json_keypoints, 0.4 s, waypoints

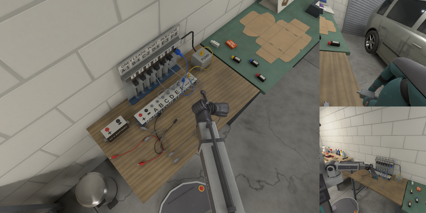R 528 -389 937, 16 -31 -94, -53 -83 19, 0, tips 16 38 121, 16 62 122, 7 33 70, -8 29 64, -17 31 57. Base. Camera 291 129 1949, 38 -20 -90, -50 -87 -2
{"arm": {"points": [508.5, -351.3, 1049.0, 533.3, -380.5, 934.8, 522.8, -397.1, 938.5], "thumb": [16.3, 37.8, 121.5], "index": [16.0, 61.8, 122.0], "middle": [6.8, 32.6, 70.1], "ring": [-7.6, 28.7, 64.3], "little": [-17.0, 30.8, 56.6]}, "base": [0.0, 0.0, 0.000]}

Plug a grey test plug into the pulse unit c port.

{"arm": {"points": [535.3, -314.4, 1070.4, 545.3, -338.2, 952.8, 544.5, -357.5, 958.3], "thumb": [17.5, 47.7, 117.6], "index": [17.0, 53.8, 120.0], "middle": [6.8, 32.7, 69.8], "ring": [-7.7, 29.0, 63.3], "little": [-16.4, 30.8, 57.5]}, "base": [-0.1, 0.5, 0.000]}
